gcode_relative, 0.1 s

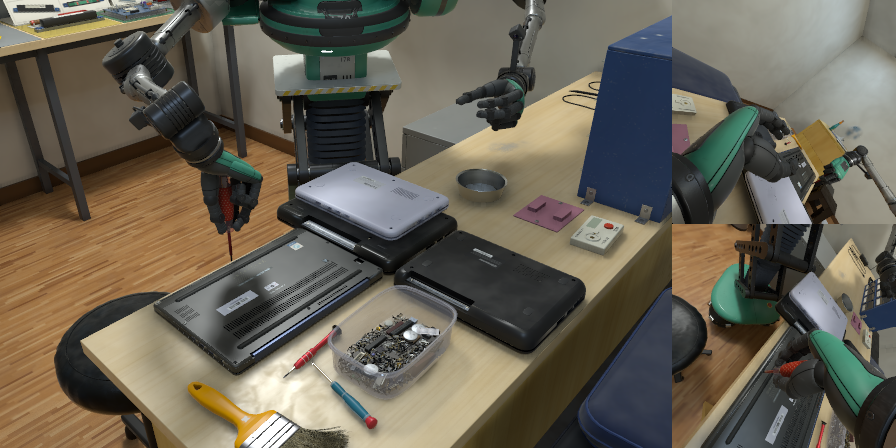R 529 -230 94, 17 -7 -98, -72 67 -17, 9, tips 15 33 124, 23 59 125, 5 56 125, -10 43 56, -22 42 51. L 363 211 207, 37 -93 -2, -93 -36 -3, 42, tips 15 -18 124, 23 -75 126, 6 -75 125, -10 -40 66, -21 -39 60. Base. Camera 1373 -137 584, -85 8 -51, 11 99 -2

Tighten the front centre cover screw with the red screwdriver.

T1 G91 G1 X0.0 Y0.0 Z0.0 A0.1 B0.1 C2.1 S0.6
T2 G91 G1 X0.0 Y0.0 Z0.0 A0.0 B0.0 C0.0 S42.0
